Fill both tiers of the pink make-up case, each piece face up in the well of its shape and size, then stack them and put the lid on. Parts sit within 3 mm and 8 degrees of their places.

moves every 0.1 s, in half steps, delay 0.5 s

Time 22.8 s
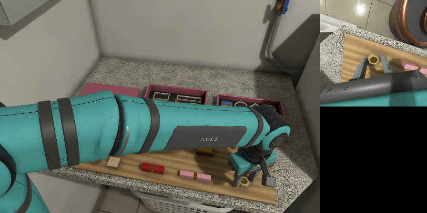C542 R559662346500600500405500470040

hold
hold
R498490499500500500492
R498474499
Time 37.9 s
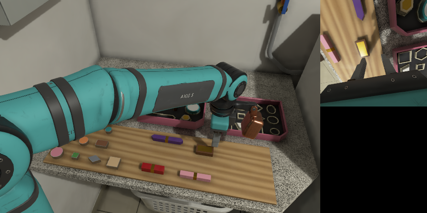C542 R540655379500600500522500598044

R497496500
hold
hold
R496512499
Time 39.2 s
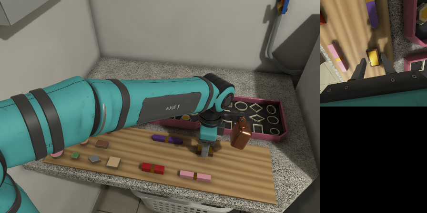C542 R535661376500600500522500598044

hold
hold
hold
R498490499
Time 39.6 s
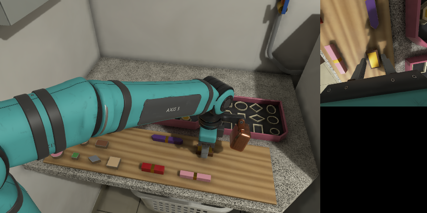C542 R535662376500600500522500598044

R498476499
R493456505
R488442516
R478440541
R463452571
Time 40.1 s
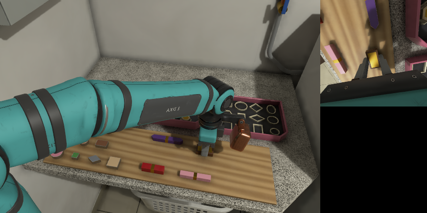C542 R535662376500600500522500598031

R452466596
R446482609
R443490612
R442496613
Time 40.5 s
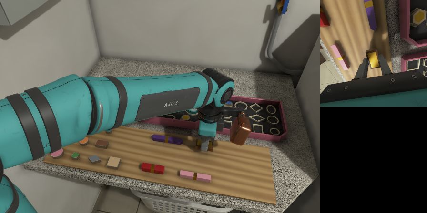C542 R534655378500600500522500598031

R442498613
R442498613
R442500613
R440498615
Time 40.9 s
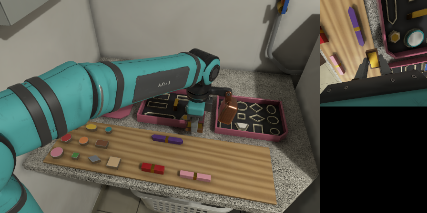C542 R525650396500600499522501598031

R443500615
R443498615
R447502607
R452504596
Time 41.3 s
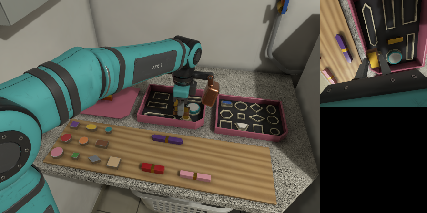C542 R515650416500600499522501598031

R462508575
R471510552
R482510530
R491506513
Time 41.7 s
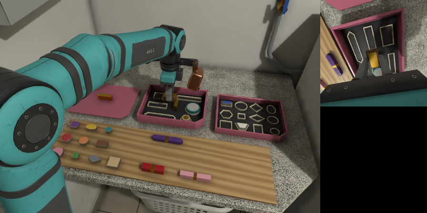C542 R507650433500600499522501598031

hold
hold
hold
hold
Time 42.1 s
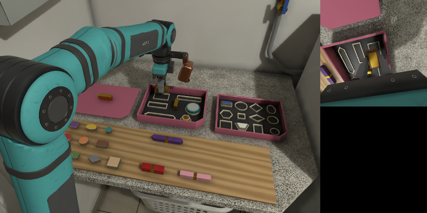C542 R500652446500600500522500598031

hold
R498510499
R498522499
R498528499
R500526497
R500522497
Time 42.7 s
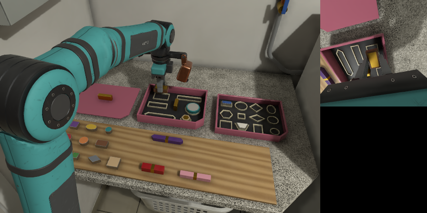C542 R500653447500600500522500598031

R500520497
R498518499
R498514499
R498510499
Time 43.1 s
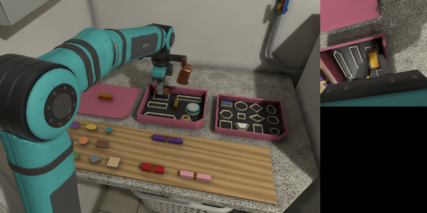C542 R500657447500600500522500598031

R498508499
hold
hold
hold
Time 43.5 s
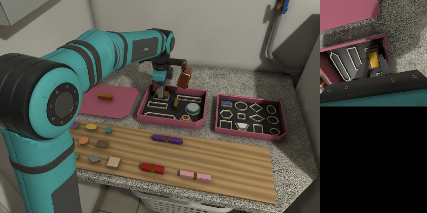C542 R500661447500600500522500598031

R498500499501500498510
R497500497501500498507
hold
hold
R498492499
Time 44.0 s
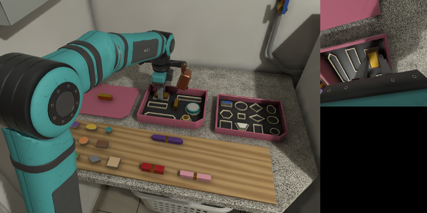C542 R500662447500600500522500598031

R498484499
R498470499
R498456499
R493452486
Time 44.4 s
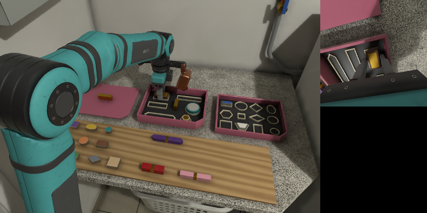C542 R500662447500600500522499598038

R482456463
R466466429
R452478400
R443488382500500500510
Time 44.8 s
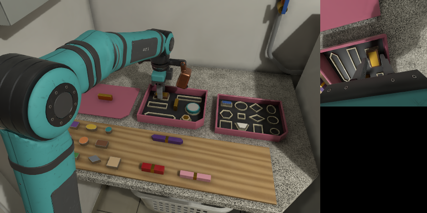C542 R500659447500600500522500598038

R438494375
R438496373
R438498373
R438498370
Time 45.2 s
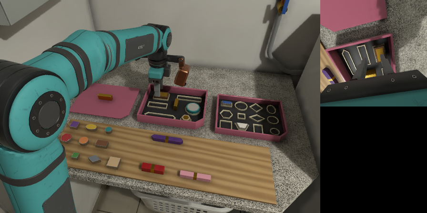C542 R496653437500600501522499598038

R437498371
R437498371
R438498373
R439500371
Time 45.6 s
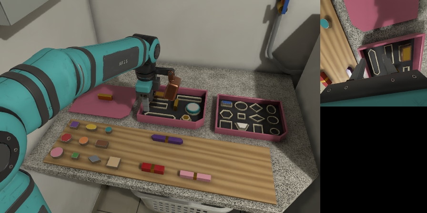C542 R486652416500600501522499597048

R439500371
R443502379
R450506393
R461512416
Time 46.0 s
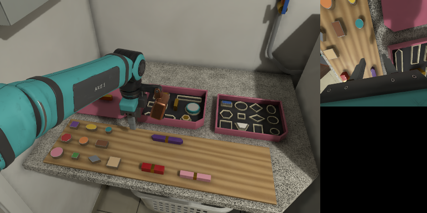C542 R476652397501600501522499598048

R473518442
R485516466
hold
hold
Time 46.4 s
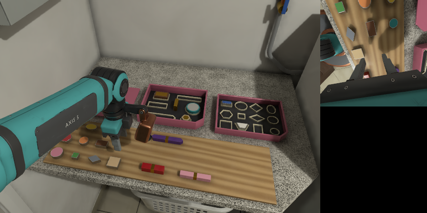C542 R465653373501600501522499597048

R500500500
R500500500
hold
hold
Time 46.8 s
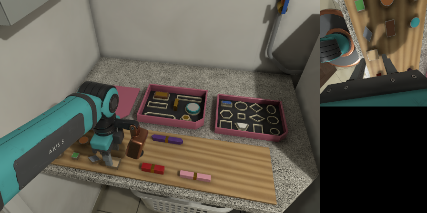C542 R461655366500600501522499598048

hold
R501500498
hold
hold
hold
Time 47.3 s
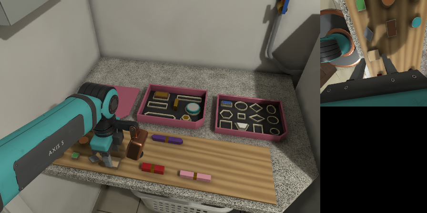C542 R461656366500600500522499598048

R500514500
R500528500
R500536500
R500530497
R501520498
R500512497
R500506500
hold
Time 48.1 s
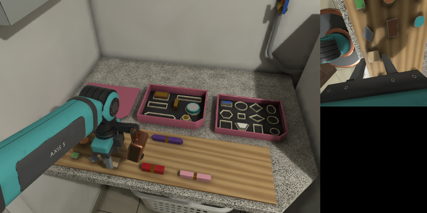C542 R462660366500600500522500598048

hold
R498498499500502500479
hold
hold
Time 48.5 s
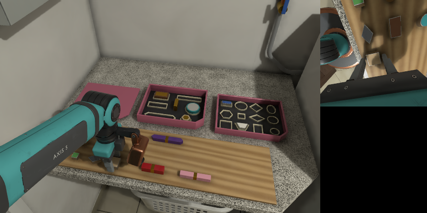C542 R462663366500600500522500598048

R501498498
R501496498
R501484498
R503466500
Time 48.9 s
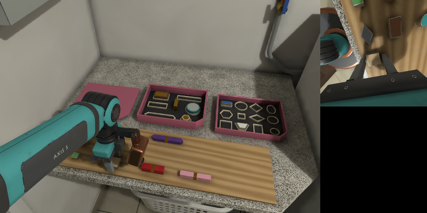C542 R461663366500600500523500597035

R515448505
R531440511
R563446525
R592460537
R614476546
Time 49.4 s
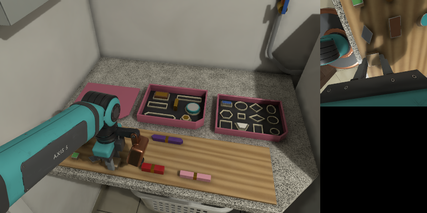C542 R462662366500600500523500597035

R624488549498498499500
R627496549
R627500549
R626500550
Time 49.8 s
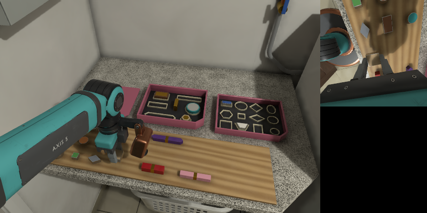C542 R468652368500600501523499597035

R624500549
R624498549
R625498548
R627498549
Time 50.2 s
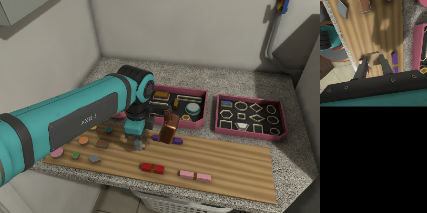C542 R489650377500600500522500598035

R626498550
R624498549
R624498549
R623500548
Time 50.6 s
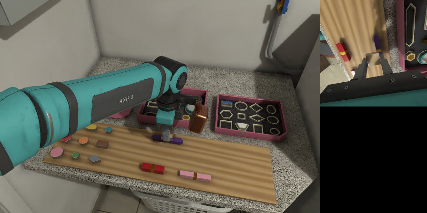C542 R510650385500600500522500598035

R620504548
R608512543
R591518536
R561524524
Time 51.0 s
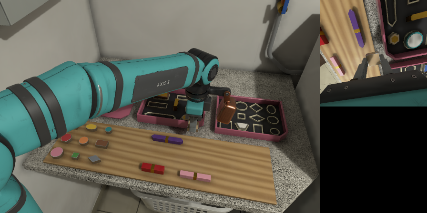C542 R532650394500600500522500598035

R534524513
R515516505
hold
hold
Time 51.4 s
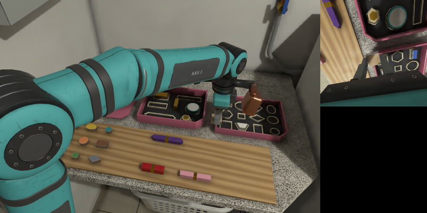C542 R552652402500600500522500598035

R498498499
hold
hold
hold
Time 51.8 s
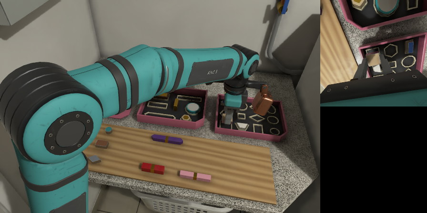C542 R558656404500600500522500598035

R497496497
R496496499
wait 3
R497508497
R497520497
R497526497
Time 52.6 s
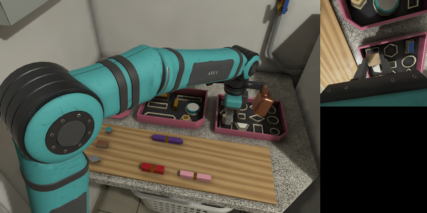C542 R558656404500600500522500598035

R498522499
R498516499
R498514499
R498512499
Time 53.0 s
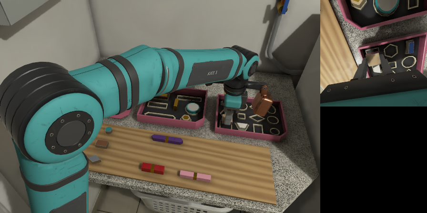C542 R558657404500600500522500598035

R498510499
hold
hold
hold
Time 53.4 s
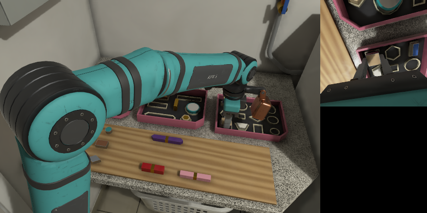C542 R558661404500600500522500598035

R498498499500500500510
R498498499500500500505
R498494499
R498478499
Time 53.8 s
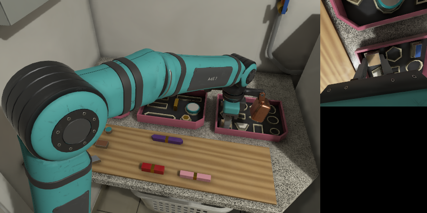C542 R558663404500600500522500598035

R497458495
R487446481
R473444461
R454454431
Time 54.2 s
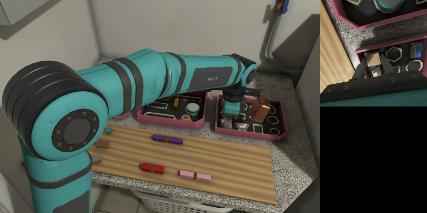C542 R558663405500600500522500598040

R438468407500500500488
R427484389
R423492384
R425496382
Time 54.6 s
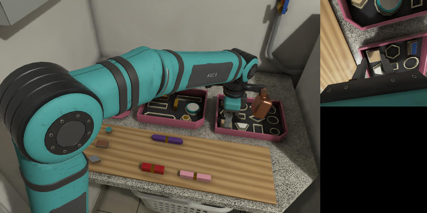C542 R557656402500600500522500598040

R423498384500500500500
R423498384
R425500385
R431504396
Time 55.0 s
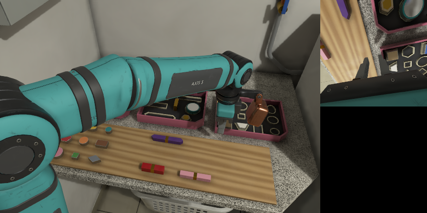C542 R546652385500600500522500598028

R442508411
R457514437
R473516458
R484514478
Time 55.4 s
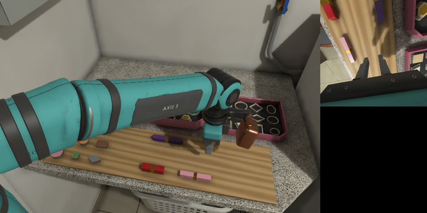C542 R533652365500600501522499597028

hold
hold
hold
R501512498
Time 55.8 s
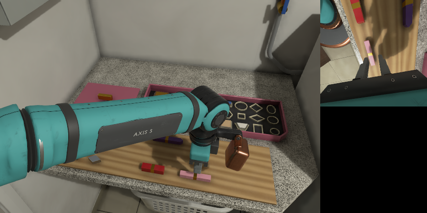C542 R525654354500600500522500597028

R500528500
R500534500
R500530500
R500520500
R498512499
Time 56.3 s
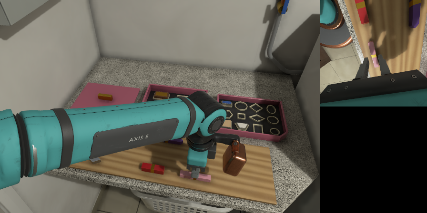C542 R524656352500600500522500598028

R498506499
hold
hold
R500498497500502500481
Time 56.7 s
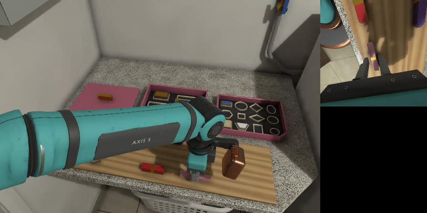C542 R524661352500600500522500598028

hold
hold
hold
R498494499
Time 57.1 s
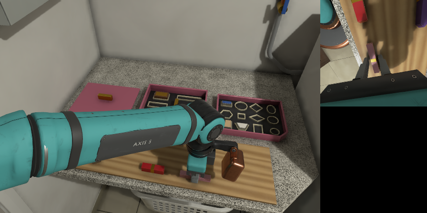C542 R524663352500600500522500598028

R498482499500500500494
R499466502
R500448513
R499440531
R502444562
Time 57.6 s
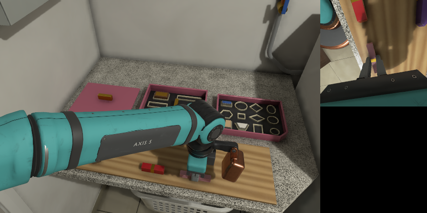C542 R524663352500600500523500597015

R501460594
R504476615
R505488626
R507494627
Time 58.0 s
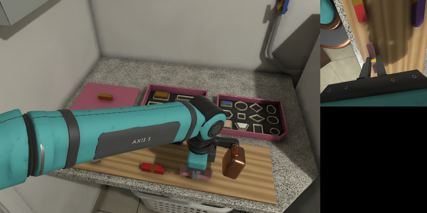C542 R524657353500600500523500597015

R507498627503498500500
R505500626
R504500627
R504498627
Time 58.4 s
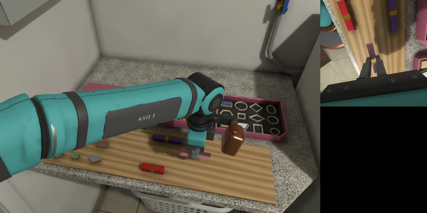C542 R525650369500600499523501597015

R504498627
R505498626
R504498627
R504498627
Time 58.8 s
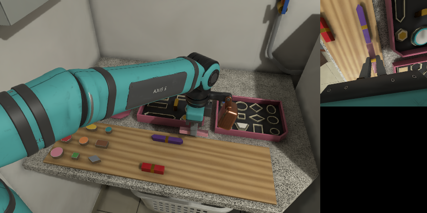C542 R526650391500600500522500597015

R503498625
R504502612
R503504595
R501510569
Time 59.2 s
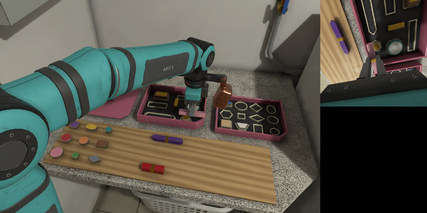C542 R527650413500600500522500598015

R500510545
R499508523
hold
hold
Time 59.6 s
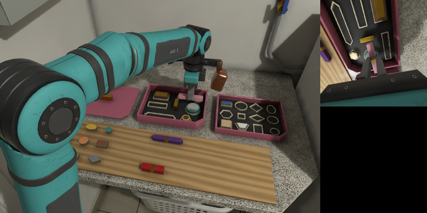C542 R528651434500600500522500598015

hold
R498510499
R498522499
R498530499
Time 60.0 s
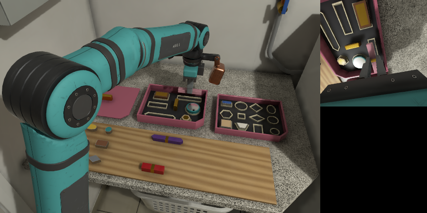C542 R529653442500600500522500598015

R498526499
R498522499
R498520499
R498518499
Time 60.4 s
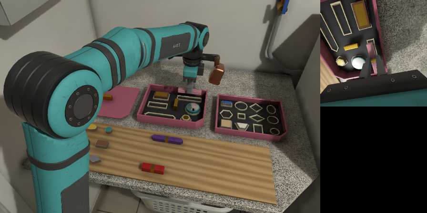C542 R529654442500600500522500598015

R498514499
R498510499
R498508499
hold
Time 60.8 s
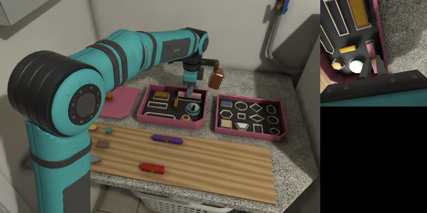C542 R529659442500600500522500598015

hold
hold
R498500499500500500510
R498500499500500500507
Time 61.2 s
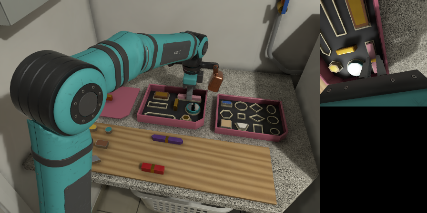C542 R529662442500600500522500598015

R498498499
hold
R497490497
R498482499
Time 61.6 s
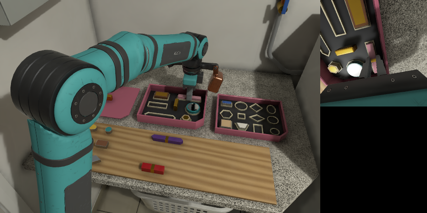C542 R529662442500600500522500598025

R498470499
R498456499
R485452493500492500500
R464454480500480500500
R434466464500462500500
